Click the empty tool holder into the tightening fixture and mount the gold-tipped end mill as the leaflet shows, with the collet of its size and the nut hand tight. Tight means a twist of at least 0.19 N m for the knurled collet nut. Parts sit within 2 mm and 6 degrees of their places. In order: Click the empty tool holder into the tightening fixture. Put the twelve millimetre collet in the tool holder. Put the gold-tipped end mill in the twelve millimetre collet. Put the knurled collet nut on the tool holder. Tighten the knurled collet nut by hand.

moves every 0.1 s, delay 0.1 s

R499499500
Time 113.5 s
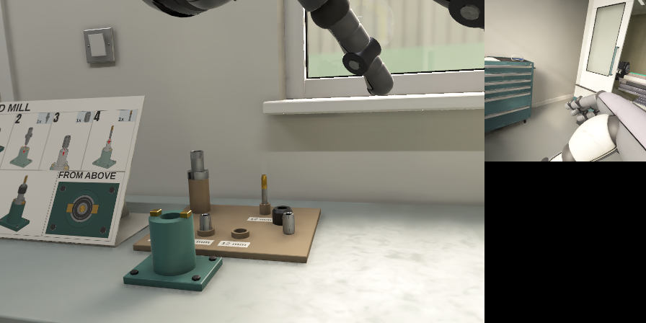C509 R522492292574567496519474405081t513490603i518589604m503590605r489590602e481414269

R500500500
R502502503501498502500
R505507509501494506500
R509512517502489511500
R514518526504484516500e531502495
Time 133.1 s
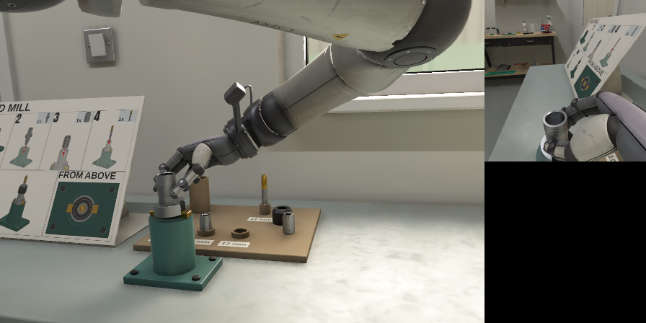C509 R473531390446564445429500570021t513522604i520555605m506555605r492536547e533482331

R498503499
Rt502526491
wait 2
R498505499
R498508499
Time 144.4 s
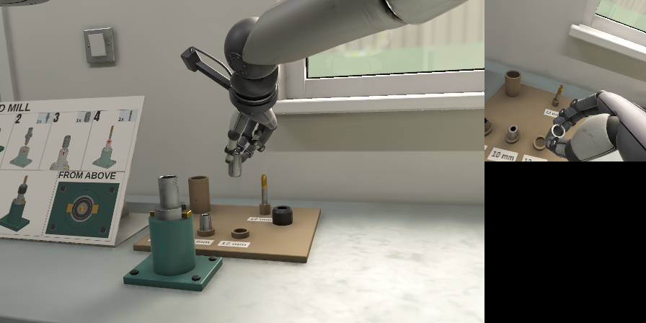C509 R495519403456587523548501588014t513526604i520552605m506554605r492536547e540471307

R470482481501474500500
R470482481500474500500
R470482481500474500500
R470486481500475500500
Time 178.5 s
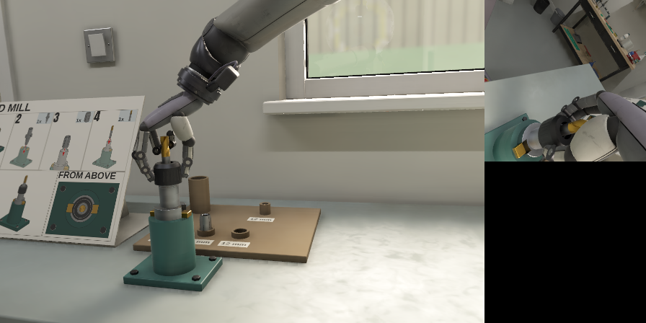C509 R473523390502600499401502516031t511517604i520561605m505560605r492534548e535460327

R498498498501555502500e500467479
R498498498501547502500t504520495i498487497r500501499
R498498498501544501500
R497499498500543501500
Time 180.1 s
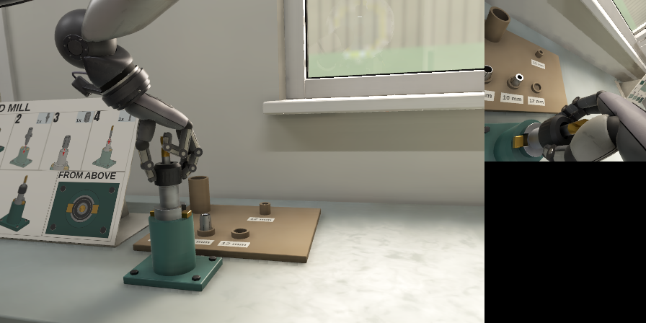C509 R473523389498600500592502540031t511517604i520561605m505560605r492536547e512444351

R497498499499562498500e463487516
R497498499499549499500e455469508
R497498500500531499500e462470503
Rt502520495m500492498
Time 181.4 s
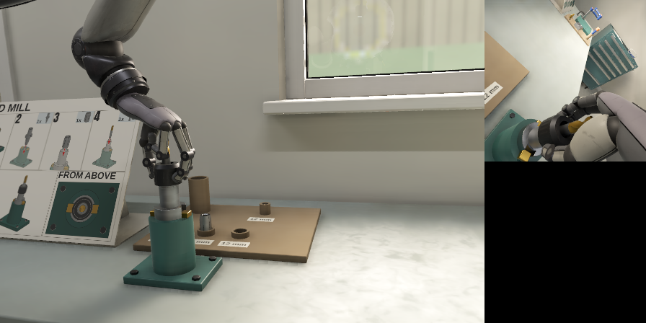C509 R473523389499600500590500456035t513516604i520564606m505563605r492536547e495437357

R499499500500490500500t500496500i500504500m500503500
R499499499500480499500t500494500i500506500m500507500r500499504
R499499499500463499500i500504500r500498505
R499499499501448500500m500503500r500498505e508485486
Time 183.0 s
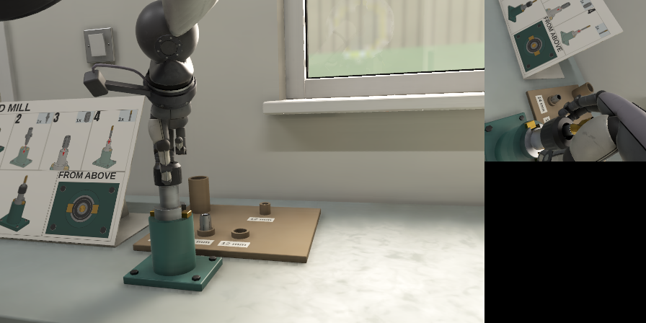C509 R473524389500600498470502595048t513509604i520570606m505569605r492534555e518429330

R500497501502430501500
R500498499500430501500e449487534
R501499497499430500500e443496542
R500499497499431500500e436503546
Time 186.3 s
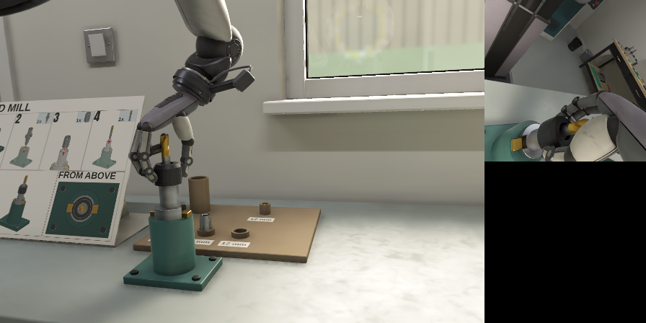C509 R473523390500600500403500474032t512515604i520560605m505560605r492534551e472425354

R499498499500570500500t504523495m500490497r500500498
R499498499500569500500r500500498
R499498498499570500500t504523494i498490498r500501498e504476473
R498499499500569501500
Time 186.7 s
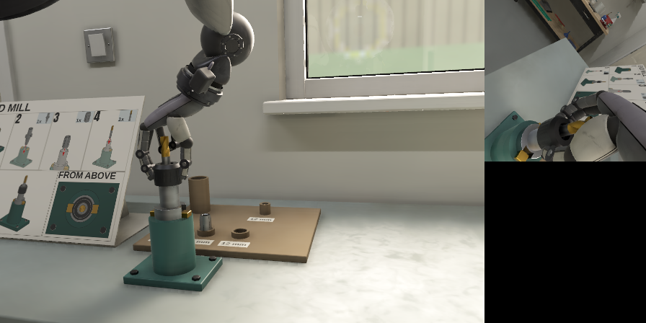C509 R473523390500600501413500549031t512515604i521559605m505559605r492534549e474418347

R498499498499569500500e484482477
R498499497499568500500r500501499
R498499498499567500500e444494484
R498499498500565499500e441498485
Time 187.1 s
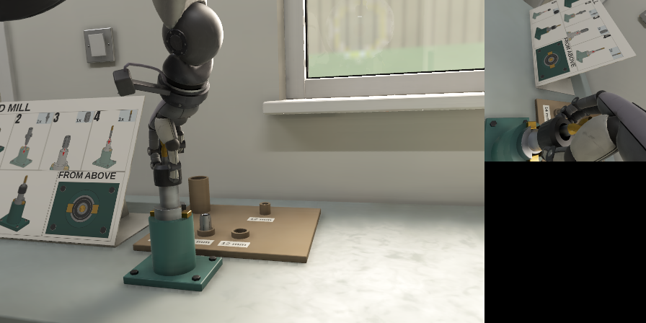C509 R473523390499600500470500595031t510515604i520559605m505559605r492535548e465413341

R498499497500550499500t507523495r499501499
R498499497500530500500
hold
hold
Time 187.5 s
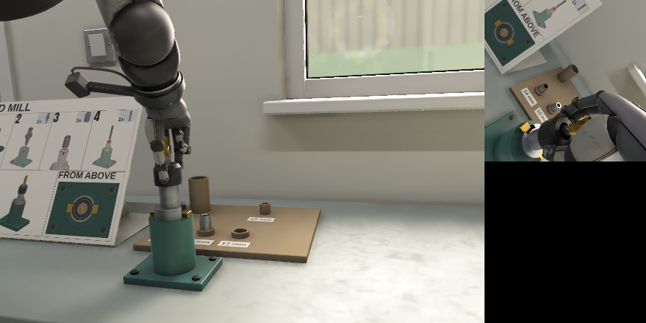C509 R473523389499600500513500599031t512517604i521560606m505560605r491536547e454413338

hold
hold
R496499499500499499500i498487496
hold
hold
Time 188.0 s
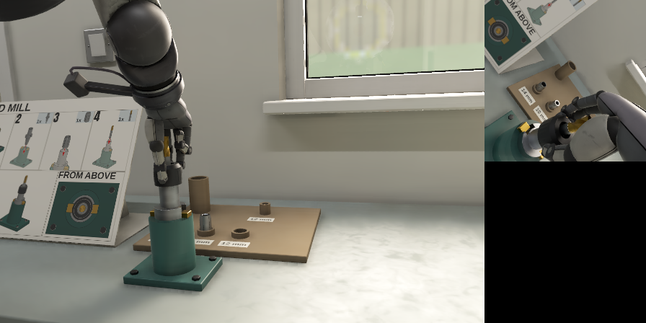C509 R473523389499600500515500599031t513517605i521561605m505561605r491536547e453413338

R496499499500500499500t504518496i498489498m500490497
Rt502507499i499495499m500496499e503499499
Rt500499500i500501500m500501500
R497499499500497500500t500498500i500502500m500502500
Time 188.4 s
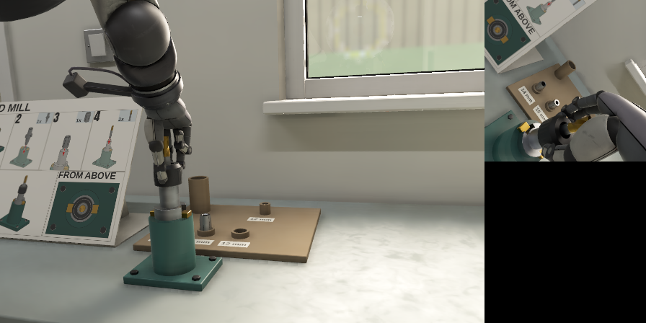C509 R473523389500600500516500599033t512516605i521562606m505561606r491536547e454413338

R497497499500495500500t501497500i500503500m500502500
R497495500500492500500t501496500i500503500m500503500
R498490500500488500500t500493500i500507500m501507500r500499503
R499486500500483499500i500505500m501507499r501498505
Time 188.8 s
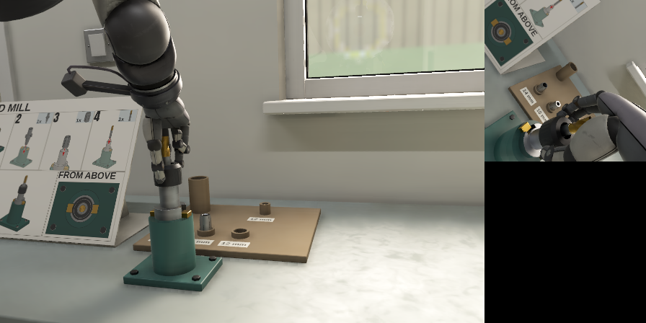C509 R473522389500600500511500599040t513513605i521565606m505566606r491536547e458412337

R500483500500478499500t500497500i499503500m501503500r501498506
R499482500500476500500r500499505
R499480500500475500500m500499500r500500504
R499480500500475500500
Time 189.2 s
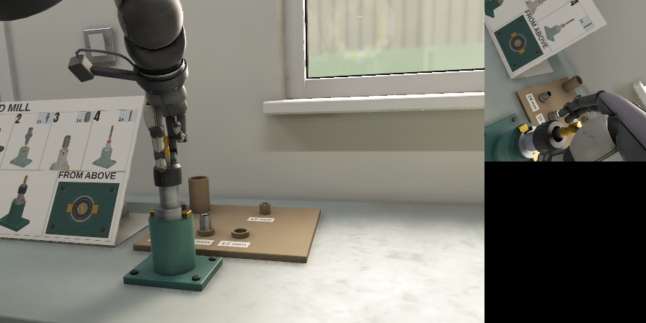C509 R473518389500600499492501600049t513509605i520570606m506570606r492534553e469408333

R499480500500474500500r500500501
R499480500500474500500
R500479501501475500500
R501479501501475499500e601556472
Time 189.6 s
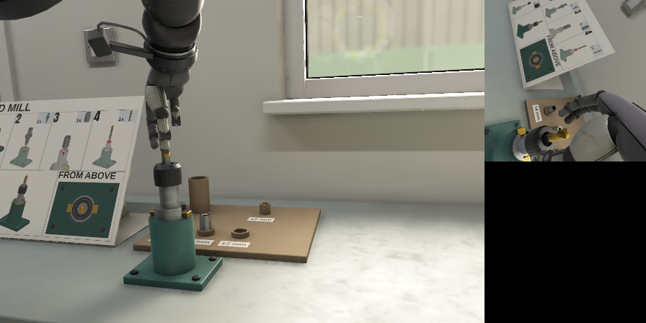C509 R472511389500600499461501592048t513509605i520570606m505570605r492534555e503412322

R501479501501476499500e584562478
R501481501501478500500
R501484500501482500500
R500489499500487501500
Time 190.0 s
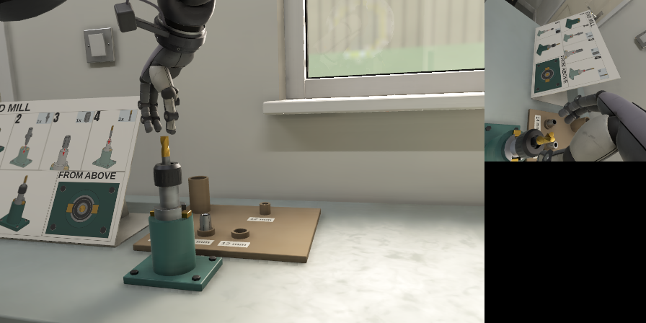C509 R473505389501600500438501579048t513509605i520570606m505570605r492534555e525430316

R500493500500492500500
R499496500
R499498500
hold
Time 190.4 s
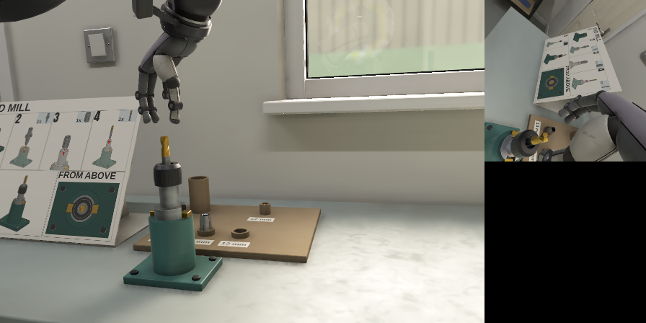C509 R473503389501600500431500573048t513509605i520570606m505570605r492534555e528433315

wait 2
Re508513500
Re515525500
R499500500e519535501
Re518538502
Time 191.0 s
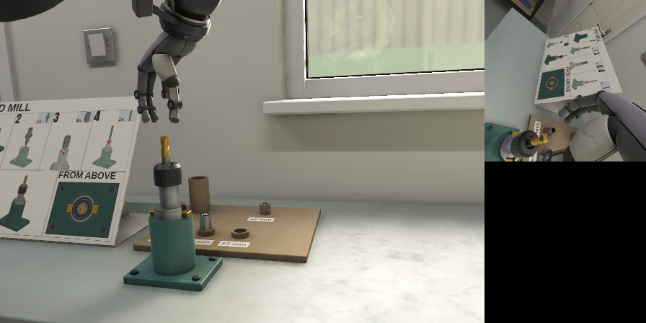C509 R472503389501600500431501572048t513509605i520570606m505570605r492534555e531439316

Re516538502
Re513536502
Re511533501
Re509531501
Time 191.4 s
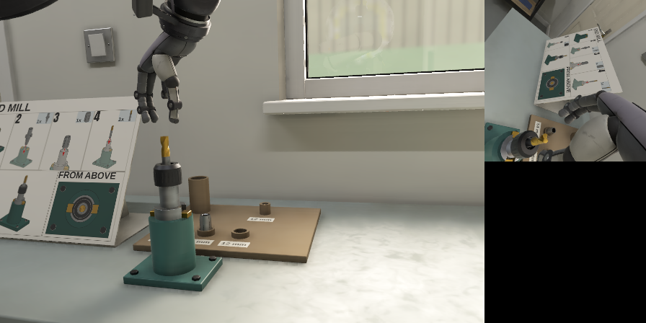C509 R472503389501600500431501572048t513509605i520570606m505570605r492534555e535448316

Re507529502
Re505527503
Re504523502
hold
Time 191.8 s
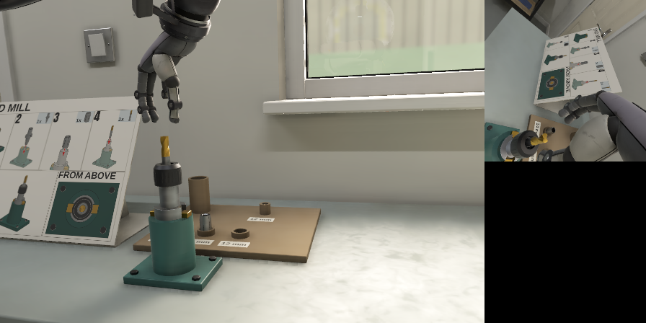C509 R472503389501600500431501573048t513509605i520570606m505570605r492534555e538459317

hold
hold
hold
hold
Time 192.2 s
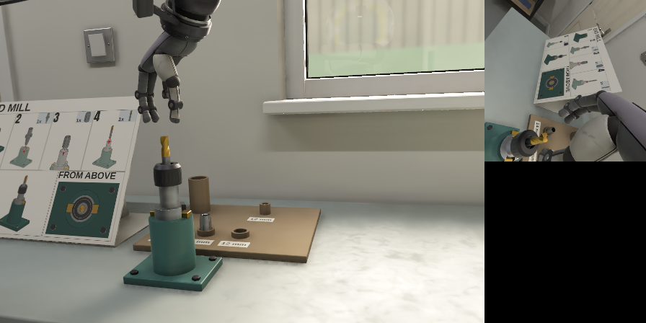C509 R473503389501600500431500573048t513509605i520570606m505570605r492534555e538461317

hold
R499502500500494500500e500505502
R499506500500487500500
R499512500500474500500
R499517500500462501500
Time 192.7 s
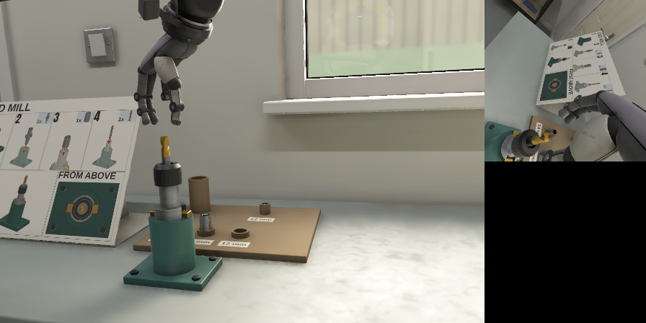C509 R473505389501600500423501564048t513509605i520570606m505570605r492534555e538462318

R499522500500453501500
R499525500500448501500
R499526500500446501500e488510533
R498527500501445501500e484513538
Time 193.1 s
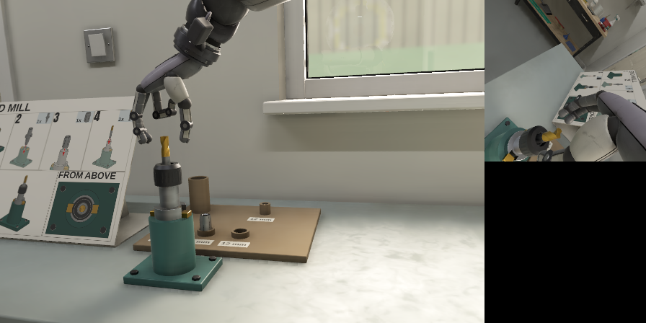C509 R473512389501600499401501516048t513509605i520570606m505570605r492534555e535464326

R498527500501446501500
R498526500501448501500
R498522500500458500500
R498516499500468500500
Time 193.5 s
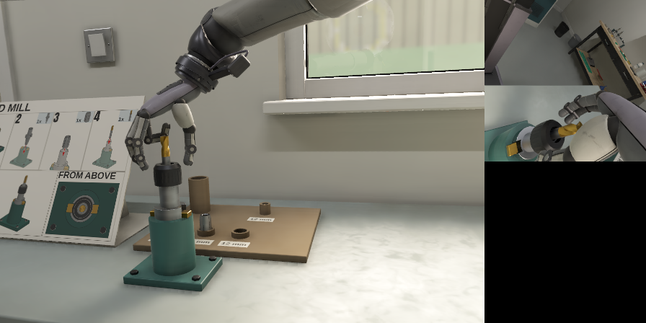C509 R473521389500600500408500461048t513509605i520570606m505570605r492534555e530468338

R499509499500481500500
hold
hold
hold
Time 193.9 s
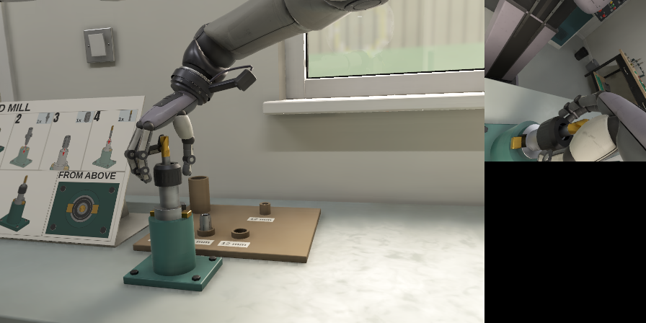C509 R473523389499600500416499446048t513509605i520570606m505570605r492534555e527468342

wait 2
R499499500500499500500t500505500i500496500m500495500
hold
Rt500505500i500495500m500495500
R499500499500501500500t500504500i500495500m500495500
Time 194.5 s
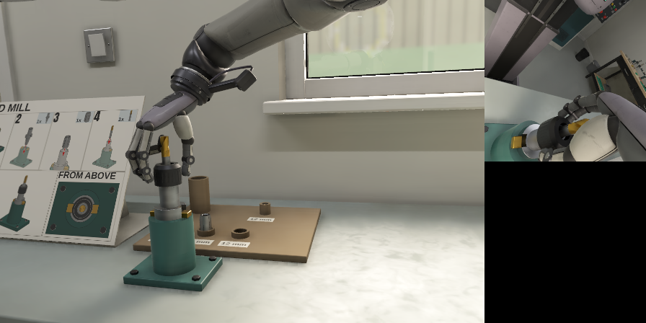C509 R473523389499600500416499445042t513512605i520567606m505566605r492534555e527468342

R499500499500503499500t500504500i500494500m500495500
R499500499500506499500t500499500i500494500m500495500
R498499499500512500500i500494500m500495500
R499499499500521500500t500505499i500497499m500498499
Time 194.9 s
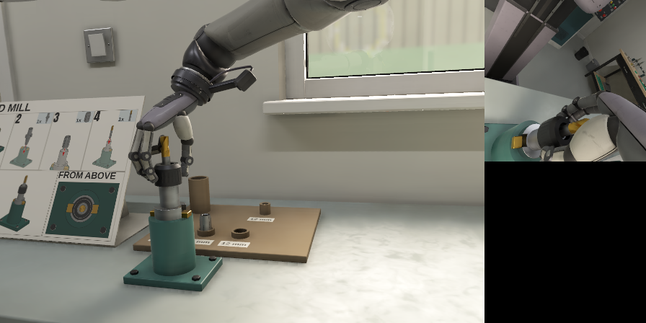C509 R473523389500600500414500449035t512513605i520561606m505561606r492534555e528468341

R500499500500537500500t501515497i499495498m500496498r500500498
R500499500500552500500t502523495i499492498m499492497e523500461
R499499500500562500500t502516497i499494499m499493498r500500498
R499499500501566500500t502515497i499492498m500492497r500500498
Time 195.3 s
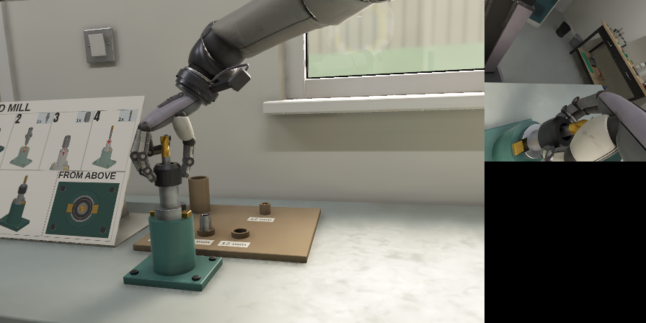C509 R473524389501600500401501487032t512516604i520560605m505561605r492534553e534468331

R498499500501565501500r500500498
R498499499501563502500t502518496i499490498m500490497r500500498
R498498499501561502500t503520496m499489497r500500498e509500474
R498498499501559502500t503520495i498489498r500500498
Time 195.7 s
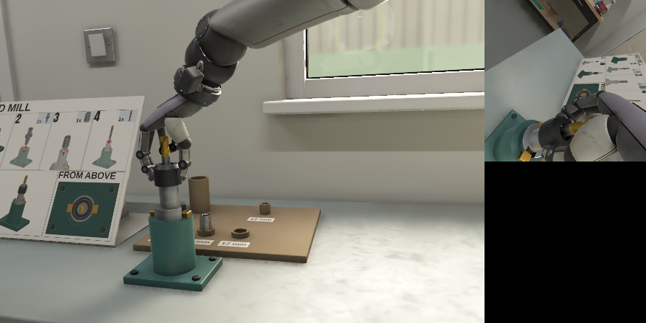C509 R473524389502600500412502548032t512516604i520560605m506561605r492534551e537466322

R498499499500560501500r500500498
R498499499501562501500r500501498
R498499499501565500500
R499499499501567500500e484497539
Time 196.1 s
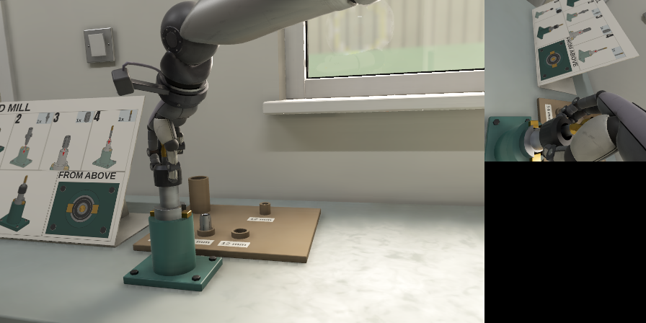C509 R473524389500600498468502595031t511517604i520560606m505561605r492535549e537466321

R499498499501569500500t504519496i499488497m500488496r500501499
R499498499501570499500
R498499499501570499500e463498560
R498499499501569498500e459496557
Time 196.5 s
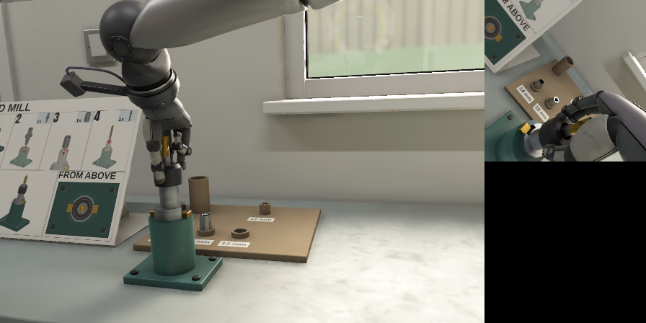C509 R473524389498600498532502595031t512517604i520560606m505561605r491536548e532465333

R497499498500569498500e456484551
R497499498499569498500e452470544
R497498498499565498500e451462535
R497498498499556498500e458466525
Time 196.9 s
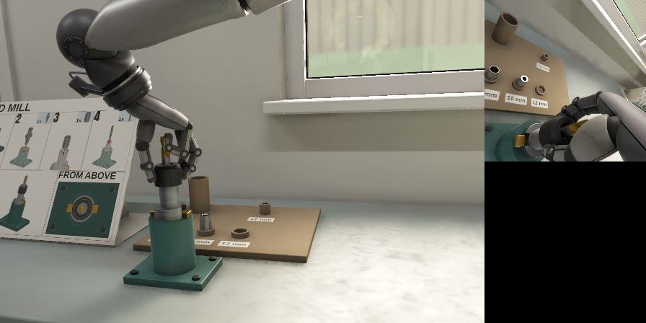C509 R473524389498600500592502539031t512517605i520560605m505561605r491536547e516458352

R497498498500543498500e468473516
R497498498500526498500
R497498498500513499500
hold
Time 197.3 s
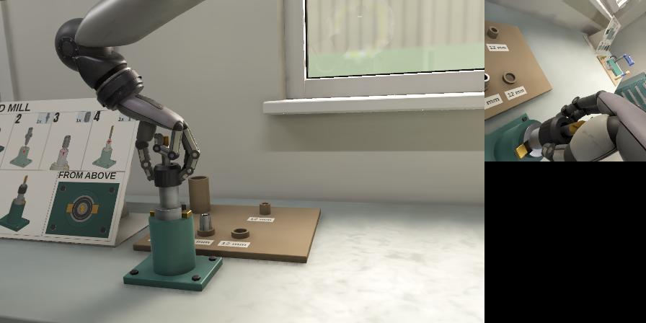C509 R473523389499600501600501495031t513517605i520561606m505561605r491536547e509451356

hold
hold
hold
R497498499499501499500t501511497i499492498m500493498e496496501
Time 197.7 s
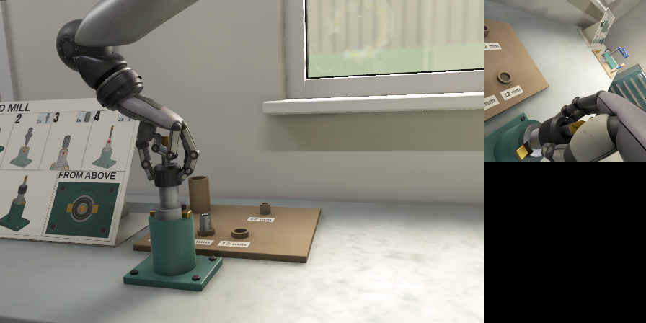C509 R473523389499600501600501493031t513517605i520561606m505561605r491536547e508451356

Rt500502500i500499500m500499500e495494501
Rt500499500i500501500m500501500e494491500
R498499499499498500500t500497500i500502500m500502500
R498499499500490500500t500496500i500503500m500503500
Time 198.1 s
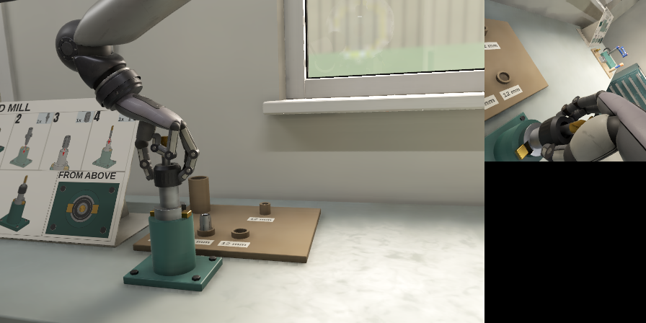C509 R473523389500600500600500492036t513516605i521564606m505564606r491536547e507449356

R498499499500479500500t500494500i500505500m500505500r500499501
R499499499500462500500t500494500i499507500m500507500r500499504
R500499499500445499500i499504500m500503500r500498505
R500499499500434499500t500498500r500499505e532491471
